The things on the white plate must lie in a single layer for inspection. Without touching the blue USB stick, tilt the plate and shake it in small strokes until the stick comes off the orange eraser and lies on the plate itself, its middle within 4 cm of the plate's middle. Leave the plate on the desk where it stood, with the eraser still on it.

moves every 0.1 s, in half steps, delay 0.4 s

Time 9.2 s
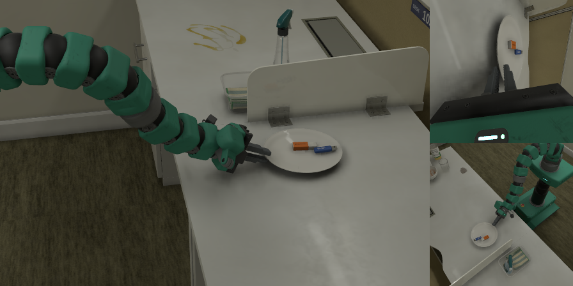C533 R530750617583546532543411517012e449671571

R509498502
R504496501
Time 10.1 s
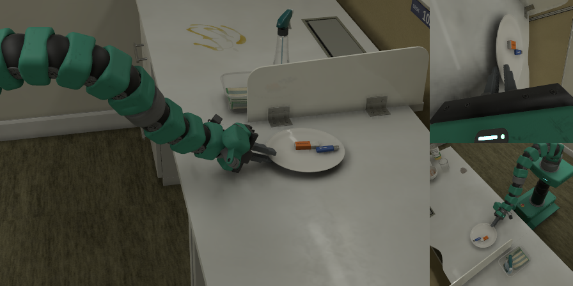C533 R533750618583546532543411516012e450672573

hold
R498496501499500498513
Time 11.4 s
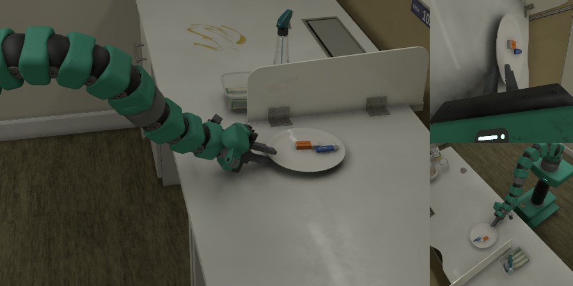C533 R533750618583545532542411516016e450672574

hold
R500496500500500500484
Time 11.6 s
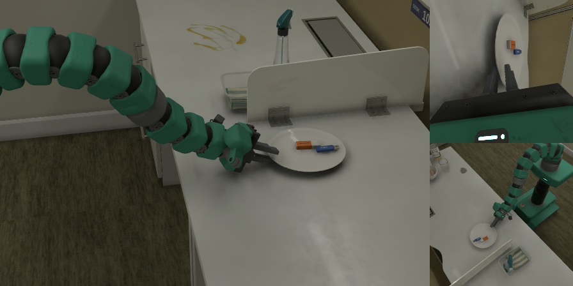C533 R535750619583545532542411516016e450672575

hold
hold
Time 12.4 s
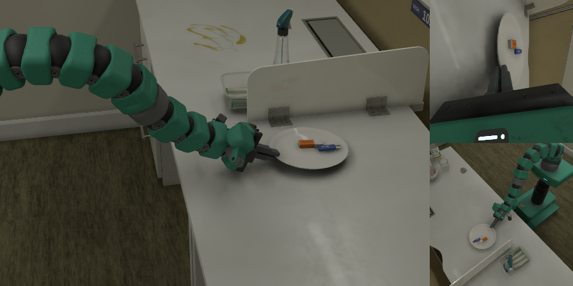C533 R536750619583546531543411517003e450672576

R496464499506500477500
R496472499508500475500
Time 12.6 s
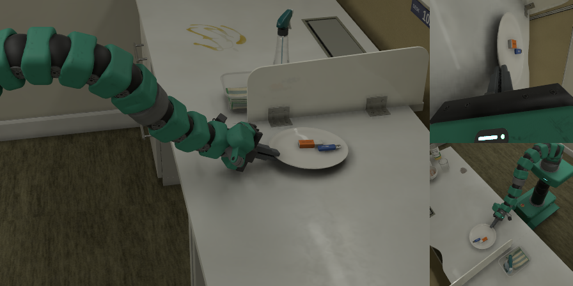C533 R536750619583546532543411517003e450672576

R498480499508500477500
R498488499507500481500
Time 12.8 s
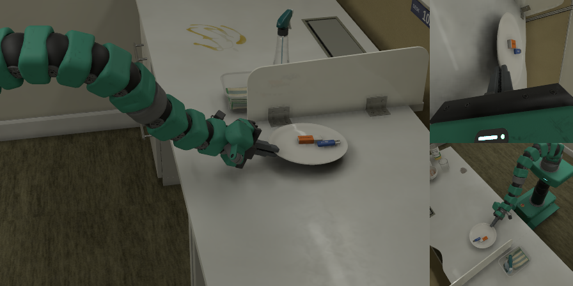C533 R535746619584543533540410516003e450671574

R498492499506500484500
hold
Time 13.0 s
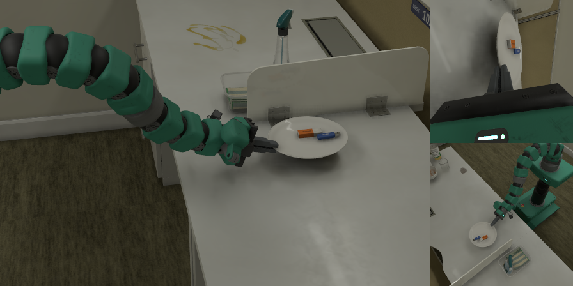C533 R535743619588535533532406514003e449671573

hold
hold
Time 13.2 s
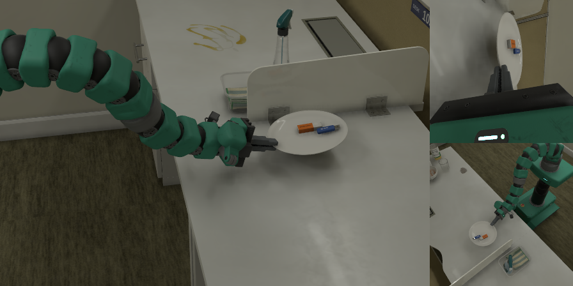C533 R535742619590527534525404511003e449674572

R500494500501500496500
R500494500503500495500
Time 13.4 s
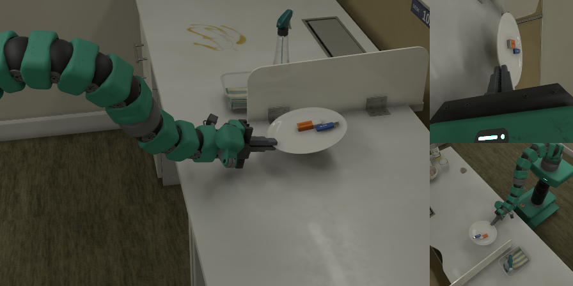C533 R534742619591523534521403510003e449676572

R498492501504500493500
R500490500504500493500
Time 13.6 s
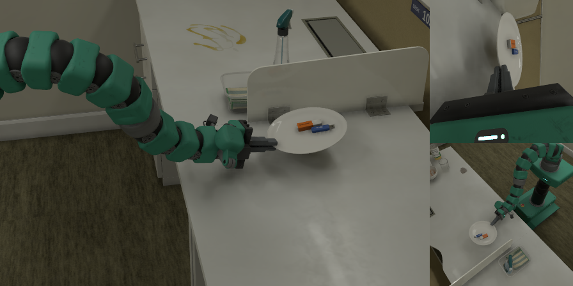C533 R534742619591523534521403510003e449676572

R509492504
R514494504503500495500
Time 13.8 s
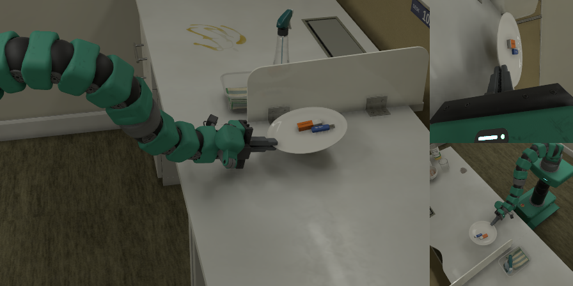C533 R535742619591522534520403510003e449677572

R491494498
R466494491
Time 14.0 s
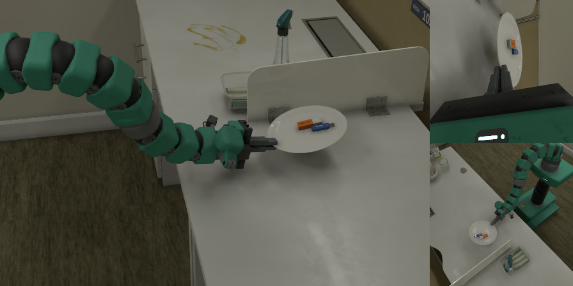C533 R534741619592520535518402508003e449677572

R473492491
R497494497
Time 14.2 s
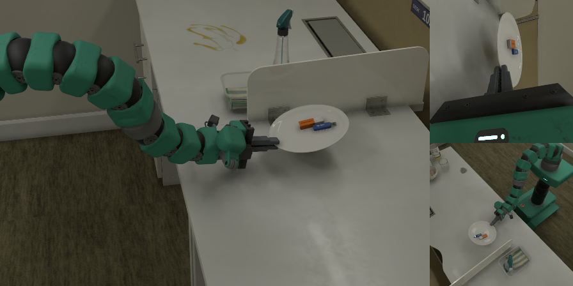C533 R536741619592520535518402508003e450678573

R519498507
R528496511
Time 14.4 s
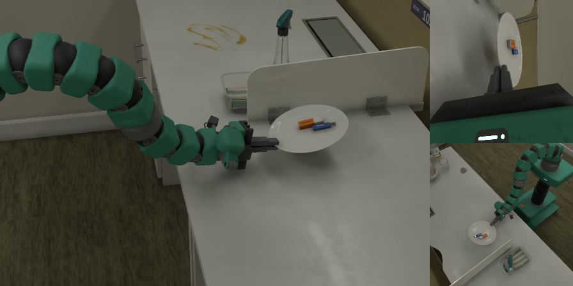C533 R534741619592519534517402507003e450678573

R504492501
R471490492501500498500
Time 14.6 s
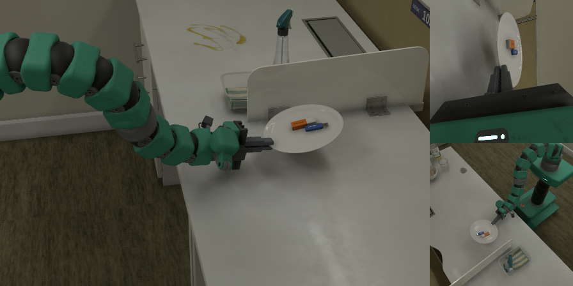C533 R532741618592519535517402507003e449678570

R473492493
R497494497
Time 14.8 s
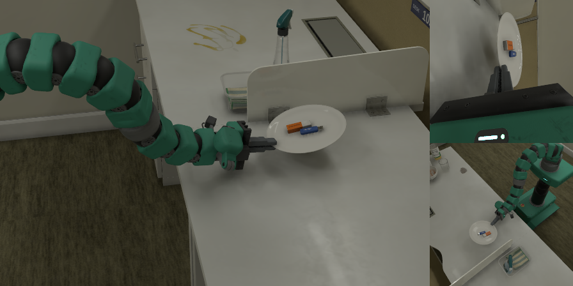C533 R535742619592519535518402508003e450678572

R518496505
R528494511
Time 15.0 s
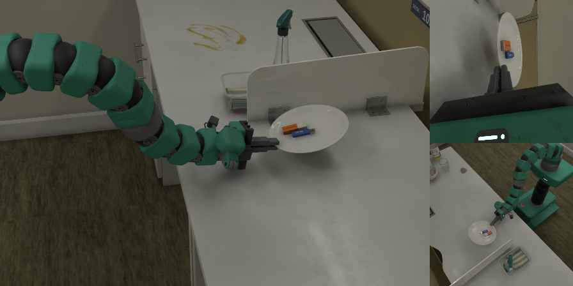C533 R534741619592519535518402507003e450678573

R504494501
R470492490
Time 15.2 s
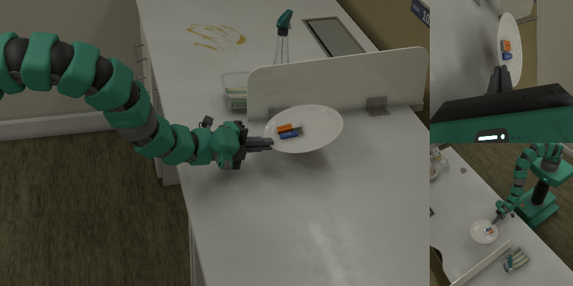C533 R532741618592519535518402507003e449677570

R473492491
R498494499
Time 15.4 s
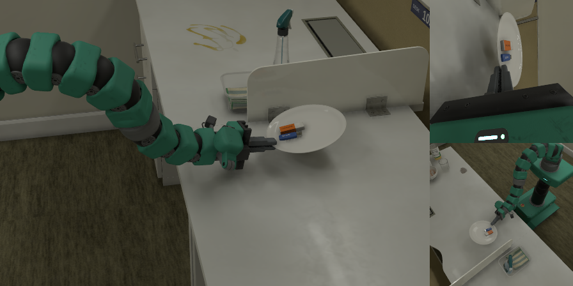C533 R535741619591520535518402508003e450678571

R519496507
R528494511
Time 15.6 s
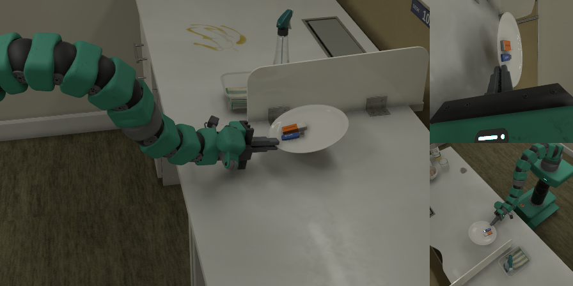C533 R534741618592519535518402508003e450678572

R504492501
R470492490
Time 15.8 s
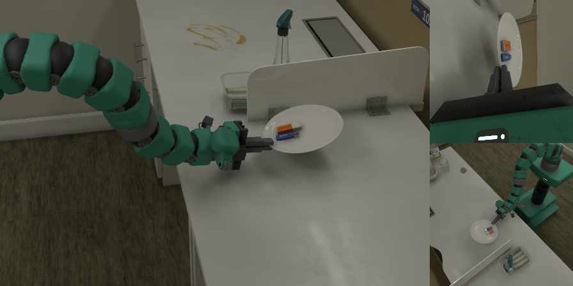C533 R532741618592519535518402507003e449677570

R471492492
R495494497
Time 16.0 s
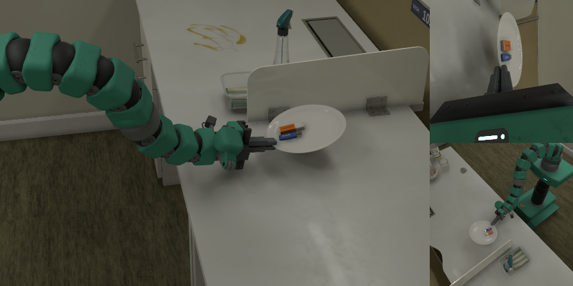C533 R535741619591520535518402508003e450678571

R519496507
R530494510
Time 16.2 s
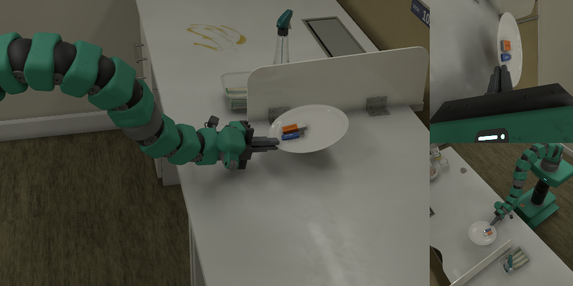C533 R534741619592519535518402508003e450678572

R504492501
R470492490
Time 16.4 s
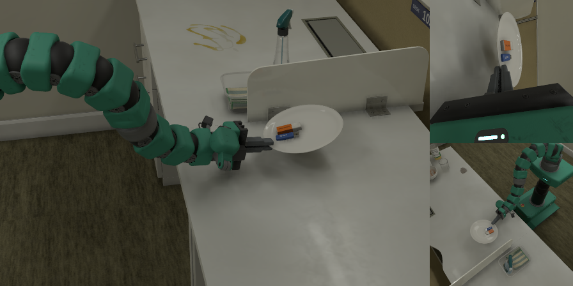C533 R532741618592519535518402507003e449677570

R473492493
R497494497
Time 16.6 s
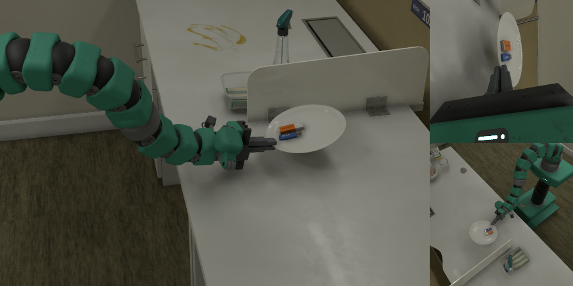C533 R535741619591520536518402508003e450678571

R518496505
R530494510
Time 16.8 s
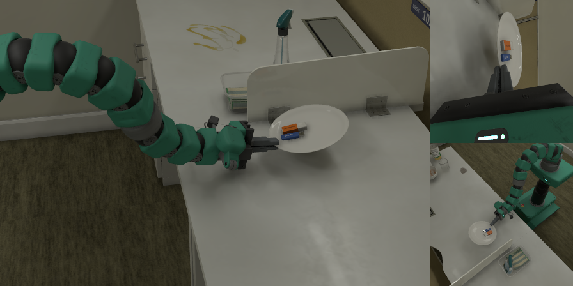C533 R534741619592519535518402508003e450678572

R514492506
R489492497
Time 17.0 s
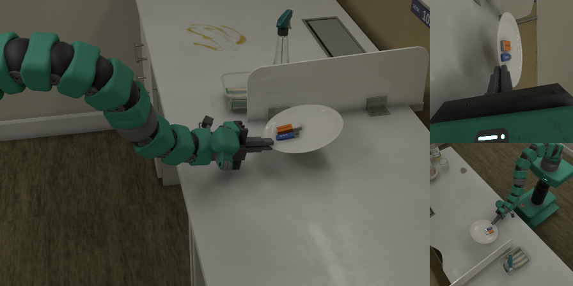C533 R532741618592519535518402507003e449677570

R484492496
R496494499
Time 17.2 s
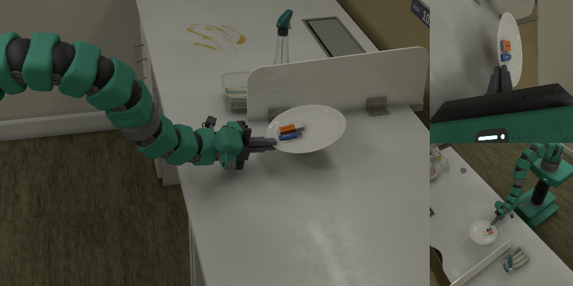C533 R535741619591520536518402508003e450678571

hold
hold
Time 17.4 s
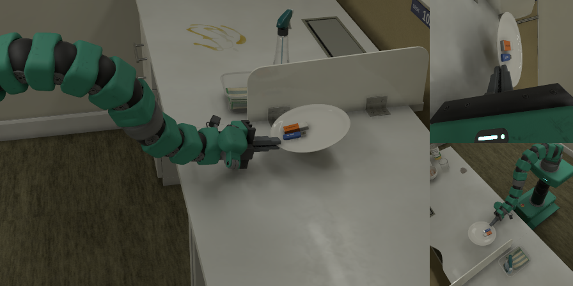C533 R536741619592519535518402508003e450678573

R498492499499500504500
R495492497497500511500
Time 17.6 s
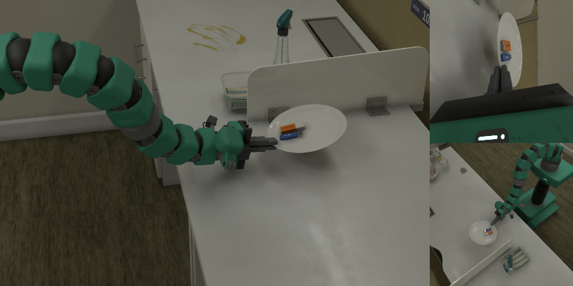C533 R535741619592519535518402507003e450678572

R493492496497500513500
R493494498498500515500
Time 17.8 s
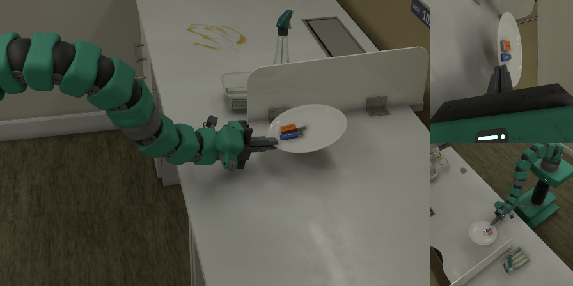C533 R535741619592519535518402508003e450678572

R495492497496500516500
R495490497496500514500
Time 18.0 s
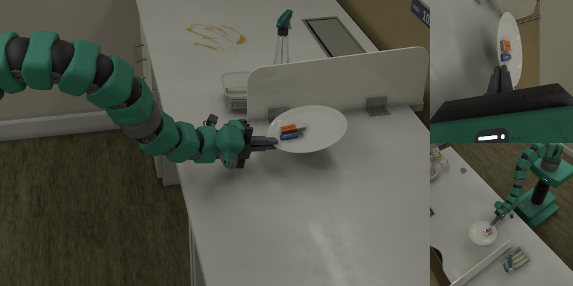C533 R535741619591524535522403509003e450677572

R493492498496500514500
R492496500496500516500
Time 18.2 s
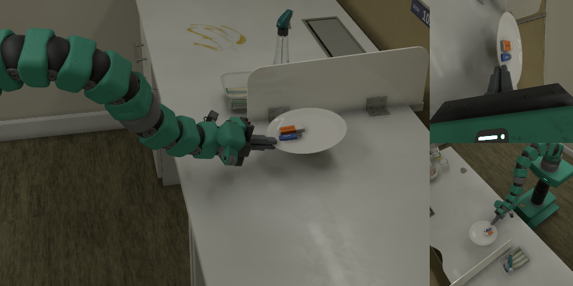C533 R534741618589530535528405510003e449673571

R493494498497500513500
R493492498497500513500
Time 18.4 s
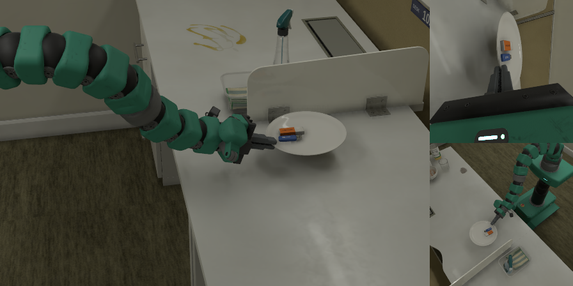C533 R534741618587537534535407512003e449670570

R495490495496500516500
R495488495497500513500
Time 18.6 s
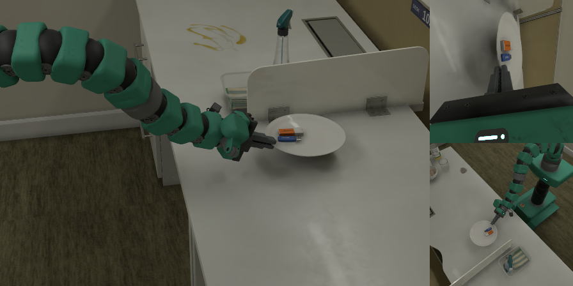C533 R533740618584543533541410514003e448666570

R482490497500500506500
R479492498
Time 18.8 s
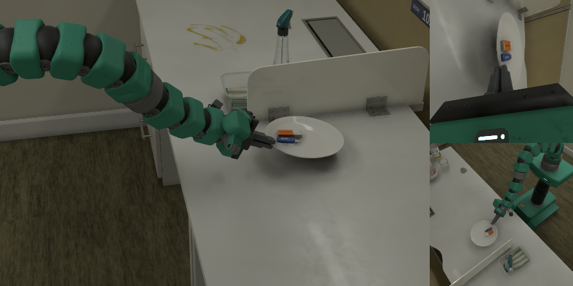C533 R532741618581549533547413515003e448663571

R509494502
R539494506
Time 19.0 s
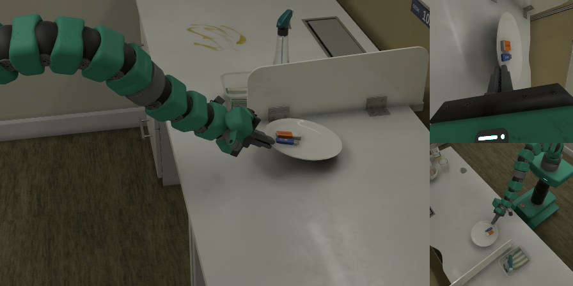C533 R532740618577556532553417517003e448659572

R534494503
R504492499
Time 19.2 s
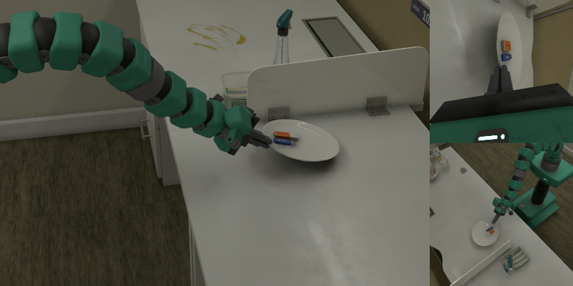C533 R530740617576557531555418517003e448657572

R472494497
R457494493
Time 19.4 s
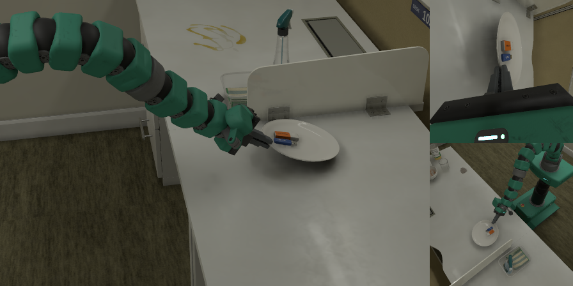C533 R532740618575558532556419517003e448657572

R490496501
R535494507
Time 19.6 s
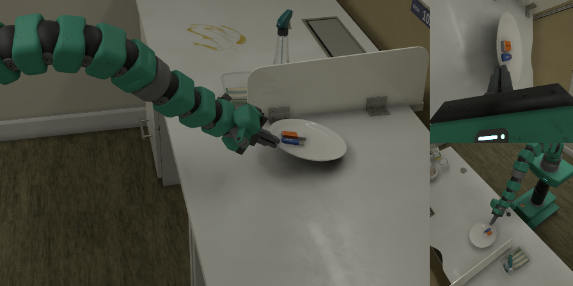C533 R535740618575558532555418517003e450659574

R535496505
R504492499
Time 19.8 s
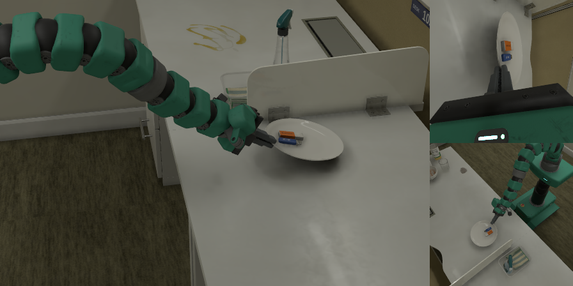C533 R531740617576557531555418517003e449658573

R472492495
R457494493499500498500
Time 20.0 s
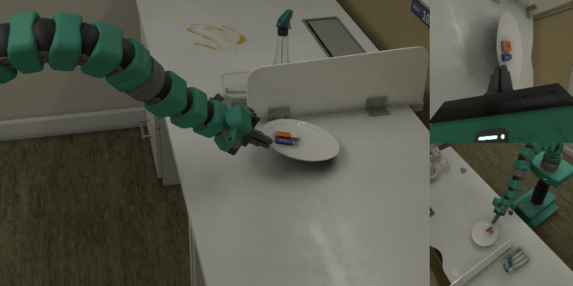C533 R532740618575558532555419517003e448657572

R488496501
R535494507
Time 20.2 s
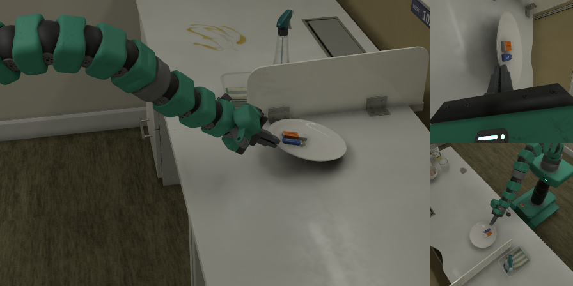C533 R535740618575558532555418517003e450659574

R535494505
R504492499
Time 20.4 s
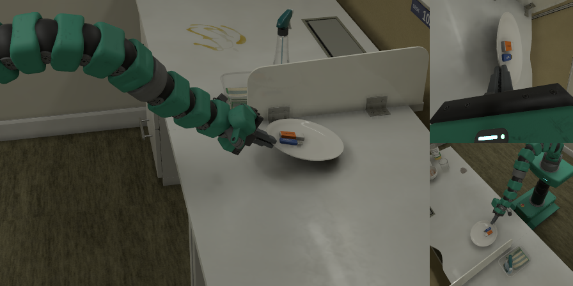C533 R531740617576557531554418517003e449658573

R472492495
R457496493
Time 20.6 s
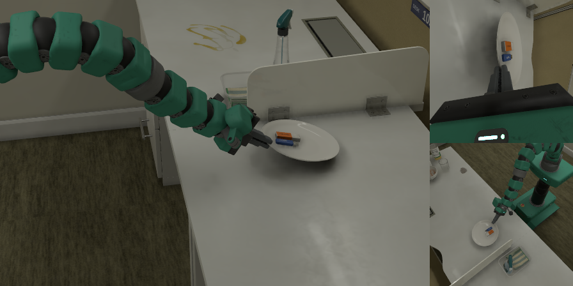C533 R532740618575558532555419518003e448657573

R490496501
R535494507
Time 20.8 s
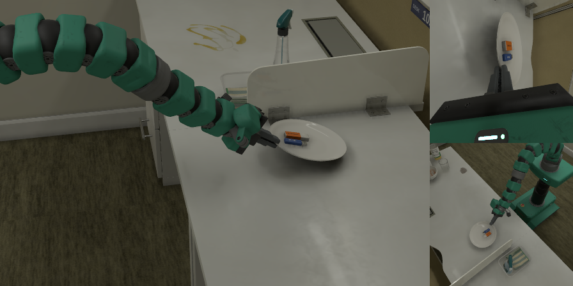C533 R535740618575558531555419518003e450658575

R535494505
R506492498
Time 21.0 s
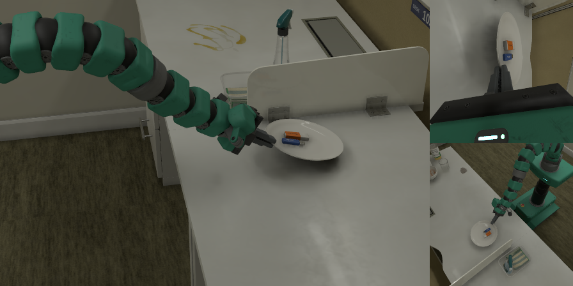C533 R531740617576557531555418517003e449657574

R472492495
R454494492
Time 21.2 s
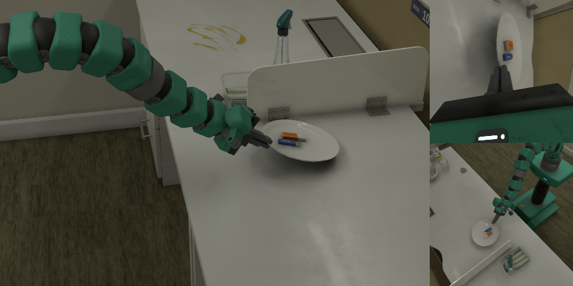C533 R532740618575558532555419518003e448657573

R475496499
R514494504
